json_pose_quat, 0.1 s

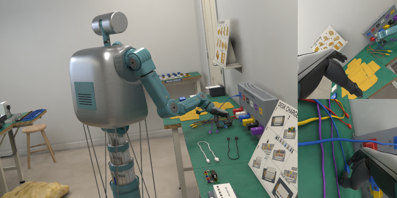R 463 -423 799, -24 -44 -86, 88 -48 0, 13, tips 17 27 106, 18 66 107, 7 44 74. L 423 151 1171, 18 -18 -97, -68 69 -26, 96, tips 15 12 123, 21 -106 124, 4 -106 125. Base. Camera -1151 -1555 1424, 67 72 -20, 70 -69 -15
{"right": {"position": [0.463, -0.423, 0.799], "rotation": [0.134, 0.831, 0.491, -0.225], "gripper": 0.013, "thumb": [0.017, 0.027, 0.106], "index": [0.018, 0.066, 0.107], "middle": [0.007, 0.044, 0.074]}, "left": {"position": [0.423, 0.151, 1.171], "rotation": [0.051, -0.377, 0.917, -0.121], "gripper": 0.096, "thumb": [0.015, 0.012, 0.123], "index": [0.021, -0.106, 0.124], "middle": [0.004, -0.106, 0.125]}, "base": [0.000, 0.000, 0.000]}

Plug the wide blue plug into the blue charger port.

{"right": {"position": [0.464, -0.423, 0.796], "rotation": [0.130, 0.839, 0.477, -0.228], "gripper": 0.012, "thumb": [0.018, 0.029, 0.106], "index": [0.018, 0.065, 0.108]}, "left": {"position": [0.423, 0.150, 1.171]}}
